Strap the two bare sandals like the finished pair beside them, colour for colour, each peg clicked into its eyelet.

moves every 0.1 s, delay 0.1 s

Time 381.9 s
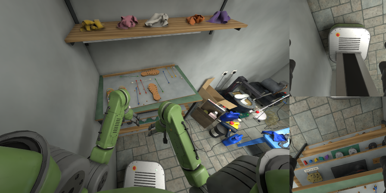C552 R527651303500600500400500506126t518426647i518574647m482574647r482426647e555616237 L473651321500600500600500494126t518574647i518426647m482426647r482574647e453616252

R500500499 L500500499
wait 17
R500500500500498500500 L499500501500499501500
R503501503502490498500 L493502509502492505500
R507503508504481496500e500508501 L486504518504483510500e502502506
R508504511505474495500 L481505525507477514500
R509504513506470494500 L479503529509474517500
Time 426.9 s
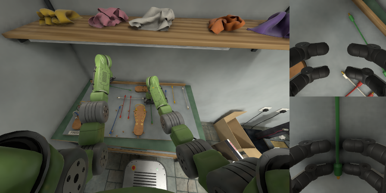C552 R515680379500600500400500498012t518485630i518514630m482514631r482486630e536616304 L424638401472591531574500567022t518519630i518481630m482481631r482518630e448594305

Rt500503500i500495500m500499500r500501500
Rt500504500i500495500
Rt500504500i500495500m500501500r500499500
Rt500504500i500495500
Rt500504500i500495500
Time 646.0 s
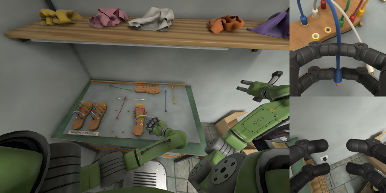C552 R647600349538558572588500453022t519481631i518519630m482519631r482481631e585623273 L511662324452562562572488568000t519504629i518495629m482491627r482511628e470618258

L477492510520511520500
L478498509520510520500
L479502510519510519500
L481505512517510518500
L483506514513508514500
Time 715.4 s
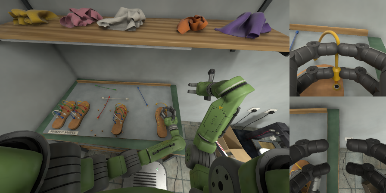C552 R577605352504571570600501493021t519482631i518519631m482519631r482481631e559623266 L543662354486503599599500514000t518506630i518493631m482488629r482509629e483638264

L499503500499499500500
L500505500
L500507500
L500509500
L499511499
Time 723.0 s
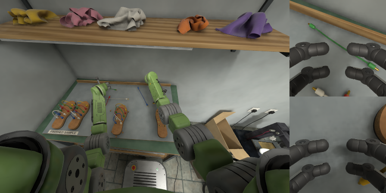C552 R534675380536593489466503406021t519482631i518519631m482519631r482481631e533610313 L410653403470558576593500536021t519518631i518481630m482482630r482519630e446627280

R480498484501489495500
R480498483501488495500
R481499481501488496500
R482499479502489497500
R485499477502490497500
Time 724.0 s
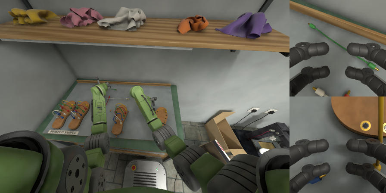C552 R517674361547588509502510400021t519482631i518519631m482519631r482481631e526628290 L410653403470557576593500536021t519518631i518481630m482482630r482519630e446627281

R495495493
R493491495
R489485495500500499500
R487482491500499498500
R490484483500497494500
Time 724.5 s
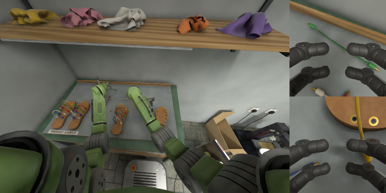C552 R513670358548587510504509400021t519482631i518519631m482519631r482481631e525628287 L410653403470558576593500536021t519518631i518481630m482482630r482519630e446627280

R496492476500497491500
R500497477500497491500
R501499483500498493500
R501500491
hold
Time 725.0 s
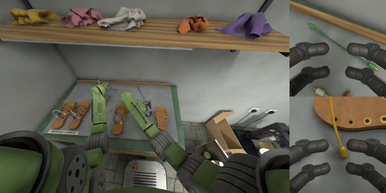C552 R511667349558580513510508401021t519482631i518519631m482519631r482481631e523627281 L410653403470557576593500536021t519518631i518481630m482482630r482519630e446627281

hold
hold
hold
hold
R503501498499496500500
R505503499498491499500
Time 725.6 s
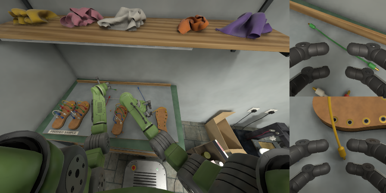C552 R511667349558580513510508401021t519482631i518519631m482519631r482481631e523627281 L410653403470557576593500536021t519518631i518481630m482482630r482519630e447627281

R508506498497485499500
R509507498496481499500
R510509498496483499500
R510510500497488499500
R510511501498493499500
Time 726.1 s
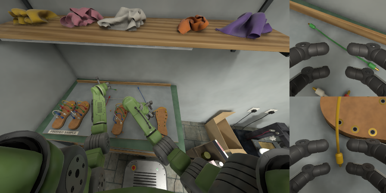C552 R514670349555580522534502406021t519482631i518519631m482519631r482481631e527633275 L410653403471557576593500536021t519518631i518481630m482482630r482519630e446627281

R509511502
R507508502
R504504501t500502500i500497500m500497500r500503500
R502502500t500504500i500495500m500495500r500505500
Rt500504500i500495500m500495500r500505500
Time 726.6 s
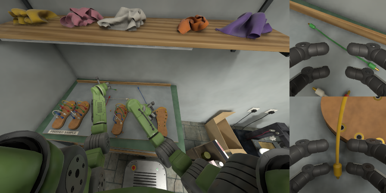C552 R518675350555580524540500408021t519482631i518519631m482518631r482482631e530635274 L410653403470558576593500536021t519518631i518481630m482482630r482519630e446627281

R501499499t500504500i500495500m500495500r500505500
Rt500503500i500495500m500495500r500506500
Rt500503500i500495500m500495500
Rt500503500i500495500m500500499r500500499
Rt500504500i500495500m500500499
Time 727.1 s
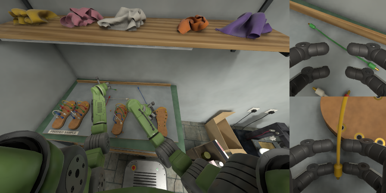C552 R518675350554580524540500408008t519488631i518511631m482513632r482488632e530635274 L410653403470557576593500536021t519518631i518481630m482482630r482519630e446627281

Rt500504500i500495500
Rt500504500i500494500
Rt500505499i500494499
Rt500501498i500497498m500499499
Rt500512491i500482487m500483490r500517490
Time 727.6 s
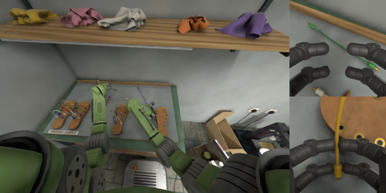C552 R518675350555580524540500408002t519490632i518508633m482513631r482486631e530635274 L410653403470557576593500536021t519518631i518481630m482482630r482519630e446627281

Rt500521481i500469471m500470476r500530476
Rt500527474i500464459m500464465r500536465
Rt499526476i500464461m500465466r500534467
Rt499525480i500465465m500465468r500533470
Rt499523484i500467471r500533472
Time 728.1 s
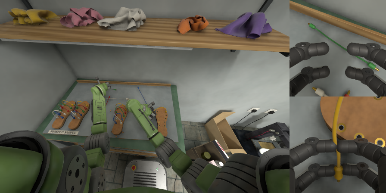C552 R518675350555580524540500408000t520494626i518504626m482511628r482490627e530635274 L410653403470557576593500536021t519518631i518481630m482482630r482519630e446627281

Ri500468470r500533473
Rt500523482i500468468
Rt500522481i500467467
Rt500521480r500533472
Ri500466466
Rt499522480
hold
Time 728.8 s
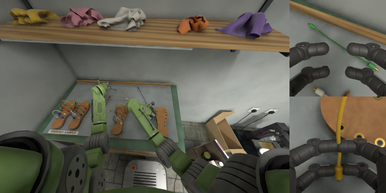C552 R518675350554580524540500408000t520495629i518504628m482511629r482490627e530635274 L410653403470557576593500536021t519518631i518481630m482482630r482519630e446627281

hold
hold
R501493499503498497500
R502485499506495493500
R504477498510492487500t501522480
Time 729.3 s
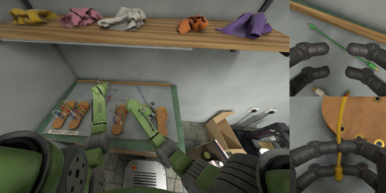C552 R518674350556578527542501409000t517495629i518504628m482511629r482490627e530636273 L410653403470558576593500536021t519518631i518481630m482482630r482519630e446627281

R506473497514489482500
R508473496518486478500
R510477495520484476500
R511485496520482476500
R511493498519482477500
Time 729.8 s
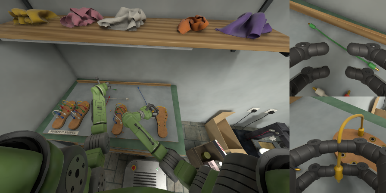C552 R522660350568544559563507423000t519496629i518505629m482511629r482490627e534640262 L410653403470557576593500536021t519518631i518481630m482482630r482519630e447627281

R512501501517482478500
R512505505516483480500
R512507508511487486500
R510507510506492492500
R508505508503496496500
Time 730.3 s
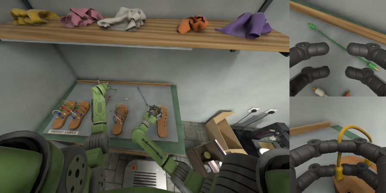C552 R527660353556506582583501444000t519496629i518505629m482511629r482490627e547646249 L410653403470557576593500536021t519518631i518481630m482482630r482519630e446627281

R505504505 L500499499
R503503502
hold
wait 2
R501501499
R501503500
